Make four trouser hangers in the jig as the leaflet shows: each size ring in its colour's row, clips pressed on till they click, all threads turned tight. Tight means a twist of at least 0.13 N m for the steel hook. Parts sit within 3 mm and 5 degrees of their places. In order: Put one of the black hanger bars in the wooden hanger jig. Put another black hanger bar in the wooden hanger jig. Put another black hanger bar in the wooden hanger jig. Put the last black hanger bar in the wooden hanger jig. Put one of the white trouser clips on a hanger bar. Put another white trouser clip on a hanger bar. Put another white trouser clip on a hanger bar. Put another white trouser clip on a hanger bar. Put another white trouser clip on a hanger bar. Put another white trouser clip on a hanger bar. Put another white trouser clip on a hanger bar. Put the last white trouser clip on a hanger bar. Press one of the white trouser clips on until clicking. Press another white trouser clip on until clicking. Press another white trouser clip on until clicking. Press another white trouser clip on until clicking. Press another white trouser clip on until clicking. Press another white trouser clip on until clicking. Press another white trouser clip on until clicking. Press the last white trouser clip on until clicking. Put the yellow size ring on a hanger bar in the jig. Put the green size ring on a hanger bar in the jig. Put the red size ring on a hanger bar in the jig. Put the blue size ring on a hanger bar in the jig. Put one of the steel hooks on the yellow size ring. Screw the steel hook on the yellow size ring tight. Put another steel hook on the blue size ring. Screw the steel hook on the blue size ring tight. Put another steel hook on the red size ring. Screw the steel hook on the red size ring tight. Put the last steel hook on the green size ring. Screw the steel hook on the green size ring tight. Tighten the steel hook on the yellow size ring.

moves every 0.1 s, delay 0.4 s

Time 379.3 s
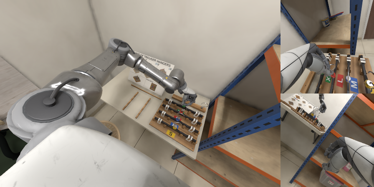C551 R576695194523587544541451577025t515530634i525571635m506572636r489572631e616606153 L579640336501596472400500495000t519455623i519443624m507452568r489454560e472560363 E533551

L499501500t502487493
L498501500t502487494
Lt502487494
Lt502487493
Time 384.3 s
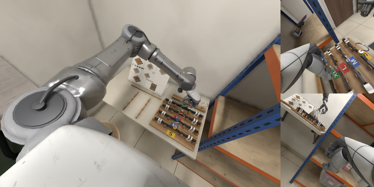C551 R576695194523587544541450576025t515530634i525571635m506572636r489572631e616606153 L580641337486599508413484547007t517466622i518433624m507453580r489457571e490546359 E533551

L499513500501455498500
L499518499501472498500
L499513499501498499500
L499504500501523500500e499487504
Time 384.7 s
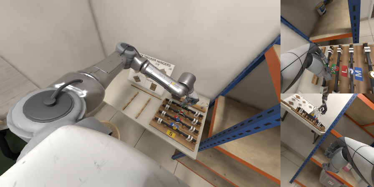C551 R576695194523587544541451577025t515530634i525571635m506572636r489572631e616607153 L579642337484599497403484482007t517466622i518433624m507453580r489457571e480564360 E533551

L499500500500544500500e503469508
L499499499500554500500
L499498499500552499500
L500497499500546499500
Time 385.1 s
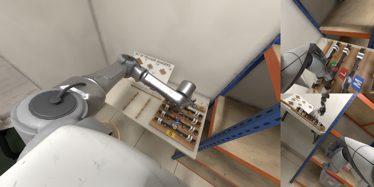C551 R576695194523587544541451577025t515530634i525571635m506572636r489572631e616607154 L579648337487599494410485459007t517466622i518433624m507453580r489457571e480576358 E533551

L500498499500544500500
L500498499500544500500e520500493
L499497497499545500500t500499500e514523492
L497498497499550501500
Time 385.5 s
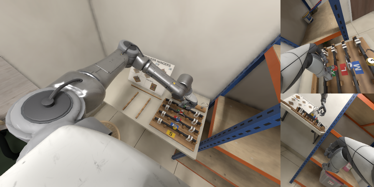C551 R576695194523587544541450577025t515530634i525571635m506572636r489572631e616607153 L579648337486599505405485529007t517466622i518433624m507453580r489457571e483561360 E533551

L497499497500556501500
L498498496500560501500
L498499496500561501500e542506476
L498498497500561501500e542500475
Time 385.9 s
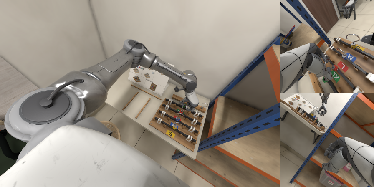C551 R576695194523587544541451577025t515530634i525571635m506572636r489572631e616607153 L580648337492599513443485581007t517466622i518433624m507453580r489457571e490559358 E533551

L497499498501561501500
L497499499501562501500e534493477
L497499499501561501500
L497498500501552501500e519491487
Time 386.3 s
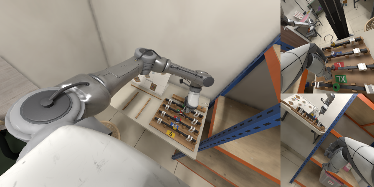C551 R576695194523587544541451577025t515530634i525571635m506572636r489572631e616607153 L580648336505599515525485596006t517465622i518433624m507453580r489457571e504565351 E533551

L497499500501540501500
L498498500501524501500
L498499499t500501500
hold
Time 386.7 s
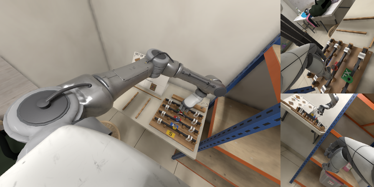C551 R576696194523587544541450577025t515530634i525571635m506572636r489572631e616607153 L579648336515599506590484541006t517465622i518433624m507453580r489457571e516563343 E533551

hold
hold
hold
Le497509500
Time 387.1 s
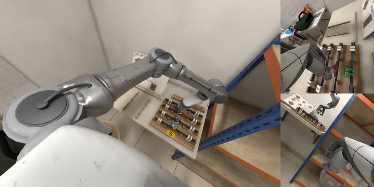C551 R576696194523587544541451577025t515530634i525571635m506572636r489572631e616607153 L579648336515599502598485514006t517465622i518433624m507453580r489457571e518561341 E533551

hold
hold
Li500500499
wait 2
Li500501500
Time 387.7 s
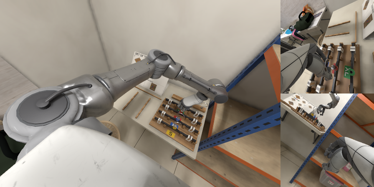C551 R576695194523587544541451577025t515530634i525571635m506572636r489572631e616607153 L579648336515599502598485514007t517466622i518433624m507453580r489457571e517563342 E533551

hold
L498497500500491500500
L499494500500478500500
L499490500500462499500
L499487499500449499500
L499487500499441500500e480499515
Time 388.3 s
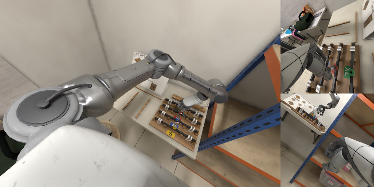C551 R576695194523587544541450577025t515530634i525571635m506572636r489572631e616607153 L579648336515599502598485515007t517466622i518433624m507453580r489457571e517563342 E533551

L499489500499439500500e475497518
L500492500499439499500e468498521
L500496500499440499500e463499521
L499499501499440499500e462499520
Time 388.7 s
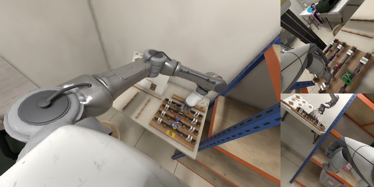C551 R576695194523587544541450577025t515530634i525571635m506572636r489572631e616607154 L579644336511599511571484569006t517466622i518433623m507453580r489457571e513564345 E533551

L499499501499440499500
L498499501499443498500e466490516
L498499500499448498500
L498499500500451499500
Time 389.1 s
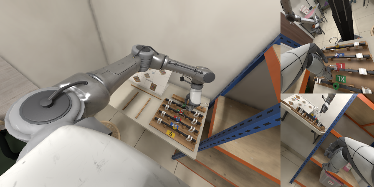C551 R576695194523587544541450577025t515530634i525571635m506572636r489572631e616607153 L580642337498599516490484598006t517466622i518433623m507453580r489457571e501563353 E533551

L498500499500453499500e474524504
L498500499500452498500e473549499
L497502501500447498500
L498503501501443499500
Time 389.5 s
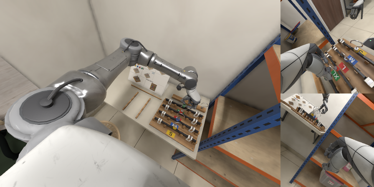C551 R576695194523587544541450577025t515530634i525571635m506572636r489572631e616607153 L580641337487599509422484560006t517466622i518433623m507453580r489457571e487558360 E533551

L498511500501450499500
L499519499501463499500
L499516499501488499500
L499507499501514500500
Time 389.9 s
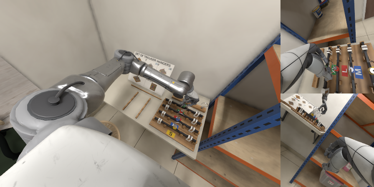C551 R576695194523587544541451577025t515530634i525571635m506572636r489572631e616607153 L579642337485599498402484491006t517466622i518433623m507453580r489457571e478572360 E533551

L498501499501537500500
L498500498500552500500
L499499499500556499500
L500498499500554499500
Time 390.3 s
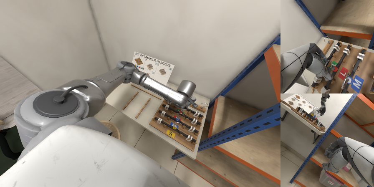C551 R576695194523587544541451577025t515530634i525571635m506572636r489572631e616607154 L579648337487599493412485456006t517466622i518433623m507453580r489457571e478585355 E533551

L500498499500552500500i500500501
L500498498500551500500
L499498497499551500500
L498498497499555500500i500500499
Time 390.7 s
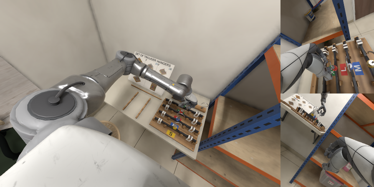C551 R576695194523587544541450577025t515530634i525571635m506572636r489572631e616607153 L579648337485599504404485525006t517466622i518433623m507453580r489457571e479573359 E533551

L498498497500559500500t500499500
L498498497500562501500e543502478
L498498497500562501500
L497498497500561501500
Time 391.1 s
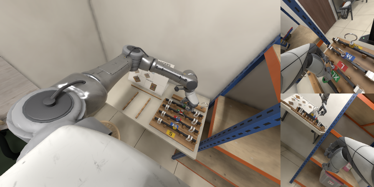C551 R576695194523587544541450577025t515530634i525571635m506572636r489572631e616607153 L579648337493599514447485583007t517466622i518433625m507453580r489457571e489565358 E533551

L497499498501561501500e536494477
L497499499501562501500e532487479
L497498499501559501500
L497498499501549501500i500501500
